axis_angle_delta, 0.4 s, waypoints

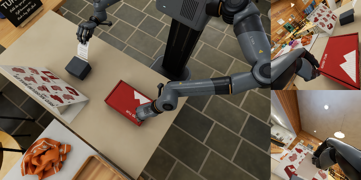R 463 -400 1003, 84 21 -50, 52 -1 86, 0, tips 17 41 122, 24 51 124, 6 53 124, -13 49 120. L 594 135 956, 0 0 -100, -79 61 0, 5, tips 17 -36 123, 24 -58 124, 6 -58 124, -14 -58 121. Base. Camera 752 246 1821, -26 -24 -93, -61 79 -4

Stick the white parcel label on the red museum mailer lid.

right position: 5.9 8.4 0.1; rotation: 0.68 0.23 -0.70 10.3; thumb: 0.4 2.2 -1.0; index: -0.1 -1.6 -0.8; middle: 0.0 -0.9 -0.5; ring: 0.0 -0.1 -0.1
left position: 0.0 0.0 0.0; gripper: 0.5; thumb: 0.0 0.0 0.0; index: 0.0 0.0 0.0; middle: 0.0 0.0 0.0; ring: 0.0 0.0 0.0
